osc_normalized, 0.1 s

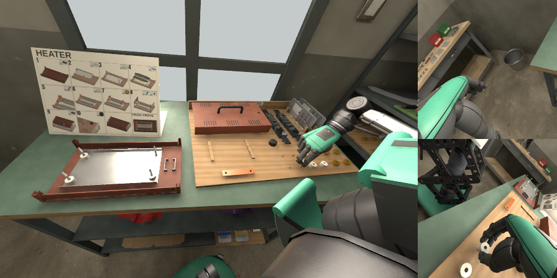R 187 -561 45, -1 -1 -100, 20 98 -1, 14, tips 15 31 124, 24 60 125, 7 61 125, -9 40 60, -21 39 55. L 377 424 166, -1 0 -100, -85 -52 1, 96, tips 15 12 123, 21 -106 124, 4 -106 125, -13 -107 122, -28 -104 102. Base. Head -35 37. Camera 139 -50 448, 55 -46 -70, -57 -82 9

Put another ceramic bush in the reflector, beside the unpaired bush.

[0.066, 0.093, 0.105, 0.000, -0.003, 0.013, 1.00, 0.000, 0.000, 0.000, 0.000, 0.000, 0.000, 0.000, 0.000, 0.000, 0.000, 0.005, -0.009, -0.002, 0.005, -0.006, 0.000, 0.000, 0.000, 0.000, 0.000, 0.000, -1.00, 0.000, 0.000, 0.000, 0.000, 0.000, 0.000, 0.000, 0.000, 0.000, 0.000, 0.000, 0.000, 0.000, 0.000, 0.000, 0.000, 0.000, 0.000, 0.000, 0.000]
